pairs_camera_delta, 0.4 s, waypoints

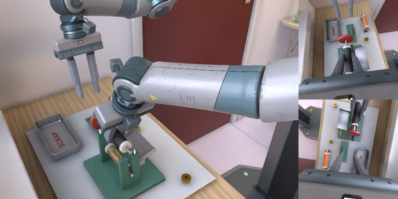R -182 -26 852, 12 90 43, -83 33 -46, 40. L -91 91 749, -26 49 83, 83 -33 45, 27. Base. Camera 1428, -1 -82 -58

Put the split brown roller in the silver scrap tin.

R: position x=+0 y=+0 z=+0 | L: position x=+1 y=-12 z=-9 rotation rx=+0.2 ry=+0.1 rz=+0.0 grip=-27 | base forward=+0 left=+0 turn_left=+0.0
